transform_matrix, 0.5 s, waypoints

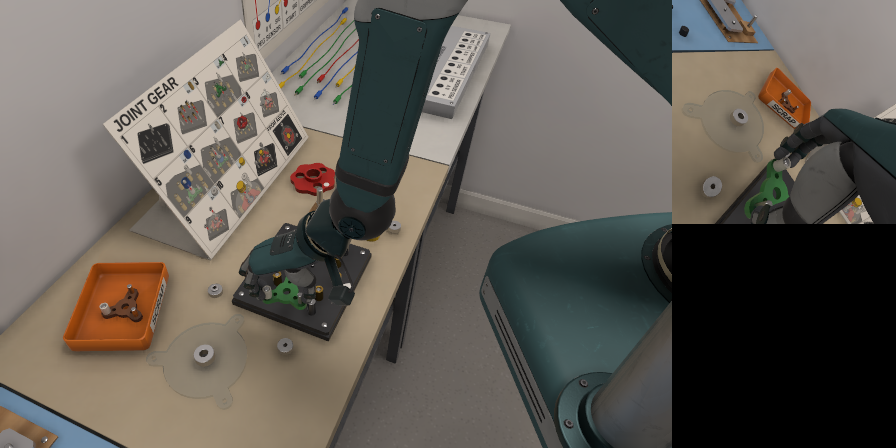R 281 410 123, 11 -4 -99, 35 94 0, 54, tips 15 11 124, 24 79 126, 6 82 125. Base. Camera -177 401 733, 69 -11 -72, -15 -99 1
matrix: -0.932 0.346 0.112 0.281 0.343 0.938 -0.045 0.410 -0.120 -0.003 -0.993 0.123; gripper: 0.054; thumb: 0.015 0.011 0.124; index: 0.024 0.079 0.126; middle: 0.006 0.082 0.125
base: 0.000 0.000 0.000

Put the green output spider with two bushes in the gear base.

matrix: -0.849 0.517 0.104 0.371 0.512 0.856 -0.074 0.374 -0.128 -0.009 -0.992 0.096; gripper: 0.039; thumb: 0.015 0.018 0.124; index: 0.023 0.077 0.125; middle: 0.006 0.078 0.125
base: 0.000 0.000 0.001
